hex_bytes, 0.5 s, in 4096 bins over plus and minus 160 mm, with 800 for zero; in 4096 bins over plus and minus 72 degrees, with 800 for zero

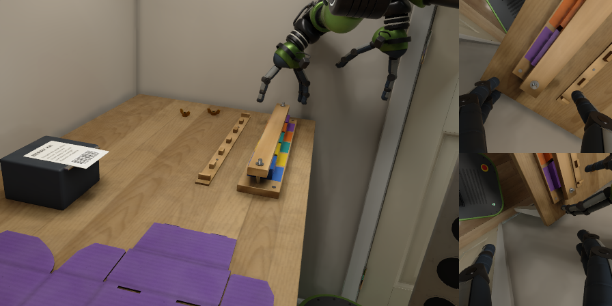R 382 212 1091, -33 91 24, -74 -41 54, 126, tips 0 -75 146, 12 74 147, -12 74 147. L 178 294 1128, -3 100 -1, -94 -3 -33, 116, tips 0 68 146, 12 -65 147, -12 -65 147. Base. Camera 373, 4 39 92, 100 -9 0

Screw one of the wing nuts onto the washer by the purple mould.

8008008008008008000008008008008008008008008008007849AB80288079A43362180072B8018008F18048008DF7FB800800800
